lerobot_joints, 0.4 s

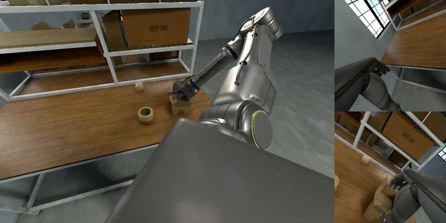R joints -47 105 130 8 -65 129, 376 -680 209, 17 -20 -96, 62 -74 27, 84, tips 18 5 148, 25 106 149, 5 106 149, -15 107 145, -32 105 130. L joints 42 18 102 15 -105 14, 729 265 268, 0 0 -100, -100 0 0, 114, tips 18 13 147, 25 -124 148, 5 -124 149, -15 -125 145, -33 -123 122. Torso joints 812. Camera 96 -72 743, 35 -60 -72, -86 -50 0
{"right_j1.pos": -47.2, "right_j2.pos": 104.7, "right_j3.pos": 130.3, "right_j4.pos": 7.8, "right_j5.pos": -64.8, "right_j6.pos": 128.7, "right_grip.pos": 73, "right_thumb_x.pos": 17.8, "right_thumb_y.pos": 4.9, "right_thumb_z.pos": 147.8, "right_index_x.pos": 24.9, "right_index_y.pos": 106.3, "right_index_z.pos": 149.4, "right_middle_x.pos": 4.5, "right_middle_y.pos": 106.4, "right_middle_z.pos": 149.2, "right_ring_x.pos": -15.0, "right_ring_y.pos": 107.4, "right_ring_z.pos": 145.1, "right_little_x.pos": -32.2, "right_little_y.pos": 105.1, "right_little_z.pos": 130.2, "left_j1.pos": 41.8, "left_j2.pos": 17.8, "left_j3.pos": 102.1, "left_j4.pos": 14.7, "left_j5.pos": -105.1, "left_j6.pos": 14.4, "left_grip.pos": 100, "left_thumb_x.pos": 17.9, "left_thumb_y.pos": 12.6, "left_thumb_z.pos": 147.0, "left_index_x.pos": 25.1, "left_index_y.pos": -124.1, "left_index_z.pos": 148.4, "left_middle_x.pos": 4.8, "left_middle_y.pos": -124.5, "left_middle_z.pos": 149.1, "left_ring_x.pos": -14.9, "left_ring_y.pos": -125.3, "left_ring_z.pos": 144.6, "left_little_x.pos": -33.4, "left_little_y.pos": -122.9, "left_little_z.pos": 122.4, "t1.pos": 812.3}

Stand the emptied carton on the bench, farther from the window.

{"done": true}
